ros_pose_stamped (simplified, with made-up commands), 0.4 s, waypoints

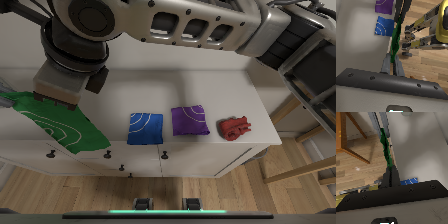R 291 199 1081, 8 62 -78, 100 -3 8, 3. L 291 312 1082, 7 -50 -86, -100 2 -9, 9. Base. Head 0 54. Camera 113 0 1285, 58 0 -81, 0 -100 0
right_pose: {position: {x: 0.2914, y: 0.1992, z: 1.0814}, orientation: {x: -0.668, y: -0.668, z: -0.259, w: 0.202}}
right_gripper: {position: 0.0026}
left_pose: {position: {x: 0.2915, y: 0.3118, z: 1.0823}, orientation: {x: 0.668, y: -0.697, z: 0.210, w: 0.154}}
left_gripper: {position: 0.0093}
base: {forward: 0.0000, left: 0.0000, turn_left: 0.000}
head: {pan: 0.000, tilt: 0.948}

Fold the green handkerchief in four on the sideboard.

right_pose: {position: {x: 0.2820, y: 0.2010, z: 1.0804}, orientation: {x: -0.670, y: -0.666, z: -0.255, w: 0.206}}
right_gripper: {position: 0.0030}
left_pose: {position: {x: 0.2811, y: 0.3144, z: 1.0811}, orientation: {x: 0.669, y: -0.696, z: 0.205, w: 0.160}}
left_gripper: {position: 0.0000}
